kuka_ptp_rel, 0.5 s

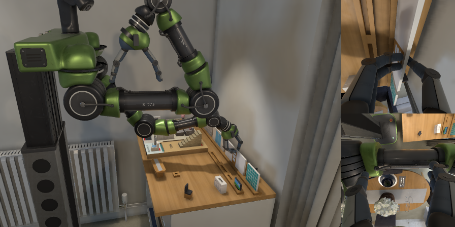R joints 5 81 131 3 109 -3, 243 -240 1440, 0 0 -100, 100 0 0, 126, tips 0 -75 146, 12 74 147, -12 74 147. L joints -15 34 71 -12 -51 -159, 769 48 941, 25 -10 -96, 97 3 25, 2, tips 0 21 147, 12 2 135, -12 2 135. Torso joints 635. Base. Camera 169 -1037 1636, 21 90 -37, 97 -23 1

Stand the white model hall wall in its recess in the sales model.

R: PTP_REL {A1 -0.02, A2 0.05, A3 0.04, A4 -0.01, A5 -0.08, A6 0.01}
L: PTP_REL {A1 0.08, A2 -1.03, A3 11.85, A4 -5.40, A5 -11.77, A6 4.69}
L: GRIP(0.0)
L: SET_thumb({thumb_x 0.0, thumb_y -4.2, thumb_z -2.6})
L: SET_index({index_x 0.0, index_y 1.5, index_z -0.4})
L: SET_middle({middle_x 0.0, middle_y 1.6, middle_z -0.5})
